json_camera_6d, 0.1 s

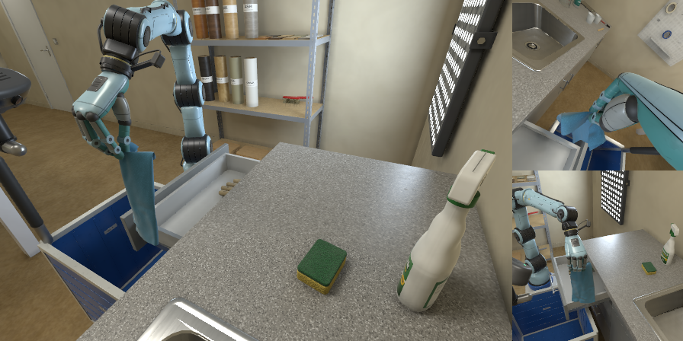R -308 -46 570, 5 85 53, -47 48 -74, 0, tips 20 48 148, 25 63 150, 4 57 149, -15 57 145, -33 60 130. Camera 594, -4 -85 -52
{"arm": {"position": [-0.308, -0.046, 0.570], "rotation": [0.881, 0.214, -0.422, -0.471, 0.485, -0.737], "gripper": 0.000, "thumb": [0.020, 0.048, 0.148], "index": [0.025, 0.063, 0.150], "middle": [0.004, 0.057, 0.149], "ring": [-0.015, 0.057, 0.145], "little": [-0.033, 0.060, 0.130]}}

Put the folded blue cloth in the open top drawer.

{"arm": {"position": [-0.316, -0.015, 0.571], "rotation": [0.881, 0.214, -0.423, -0.472, 0.480, -0.739], "gripper": 0.000, "thumb": [0.023, 0.084, 0.129], "index": [0.023, 0.039, 0.140], "middle": [0.006, 0.046, 0.143], "ring": [-0.015, 0.058, 0.145], "little": [-0.033, 0.060, 0.130]}}
